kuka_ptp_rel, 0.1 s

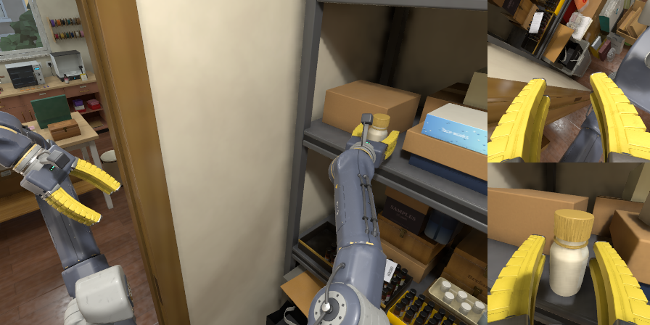R joints 132 8 -113 58 -123 31 58, 853 28 1645, 94 35 0, 35 -94 0, 67. L joints 2 132 97 108 -76 125 164, 123 195 1614, 60 -31 -74, -72 -62 -32, 61. Camera 77 -423 2038, 48 71 -51, 83 -56 -1

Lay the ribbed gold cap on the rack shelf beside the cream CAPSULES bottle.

R: PTP_REL {A1 0.11, A2 -0.98, A3 1.00, A4 -3.40, A5 3.94, A6 -0.07, A7 -5.16}
R: GRIP(66.3)
L: GRIP(60.6)
